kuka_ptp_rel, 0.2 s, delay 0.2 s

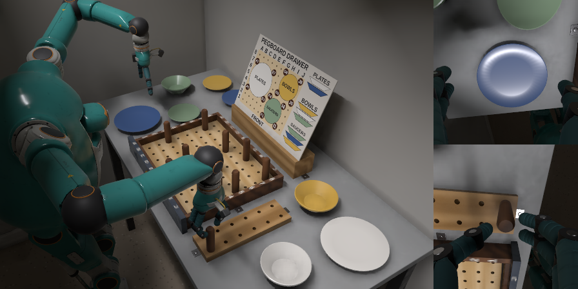R joints 66 97 -60 105 -80 83 7, 396 -443 124, -1 0 -100, -95 -32 1, 31, tips 0 -25 145, 12 24 147, -12 24 147. L joints 94 92 -80 121 -77 83 -41, 374 316 166, 0 0 -100, 0 -100 0, 126, tips 0 75 145, 12 -74 147, -12 -74 147. Torso joints 481. Base. Camera 199 -1130 974, 24 74 -62, 95 -32 -2

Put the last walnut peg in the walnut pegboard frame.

R: PTP_REL {A1 -0.50, A2 0.04, A3 -0.07, A4 0.09, A5 0.15, A6 -0.88, A7 -0.18}
R: GRIP(32.0)
